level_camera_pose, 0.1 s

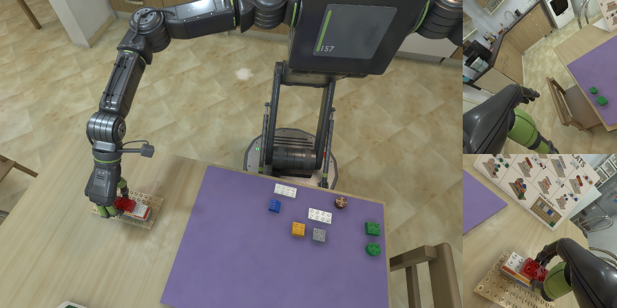R -302 662 262, -2 100 0, -26 -1 -97, 25, tips 15 26 124, 23 66 125, 7 66 124, -10 43 56, -22 42 51. L 549 432 244, -1 100 0, 11 0 99, 96, tips 15 12 123, 21 -106 124, 4 -106 125, -13 -107 122, -28 -104 102. Base. Camera 738, -1 85 53, 100 1 0
R425666315498600500474499403025t500500500i500500500m500500500r500500500l500500500 L637608311499600500511500599096t500500500i500500500m500500500r500500500l500500500 B500500500

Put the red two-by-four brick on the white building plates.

R425668316499600502475501403012t501504499i500498499m500499499 L637608310499600500511500599096
